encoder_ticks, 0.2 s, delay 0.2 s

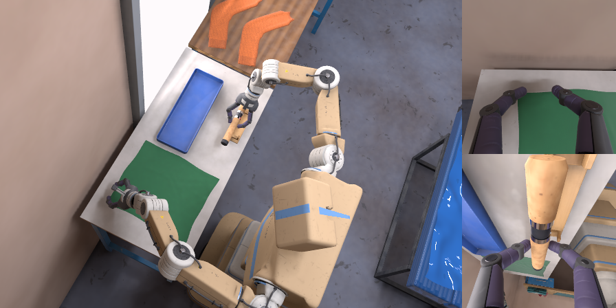R joints 114 70 -122 94 -59 31 -64, 390 -382 70, 9 50 -86, -99 -2 -12, 25, tips 0 -20 145, 0 21 146. L joints 98 2 -123 56 -38 -11 -116, 665 105 63, 67 -10 -74, 1 -99 14, 40, tips 0 29 146, 0 -28 147. Torso joints 433. Base. Camera 282 463 1771, 3 -39 -92, -89 -44 15
3344,2839,665,3115,1374,2405,1320,25,0,-20,145,0,21,146,3167,2067,650,2684,1613,1924,729,40,0,29,146,0,-28,147,433,0,0,2048

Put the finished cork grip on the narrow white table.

3262,2704,748,3153,1473,2317,1502,10,0,-10,142,0,6,141,3168,2066,650,2686,1611,1923,730,40,0,28,146,0,-29,146,433,0,0,2048
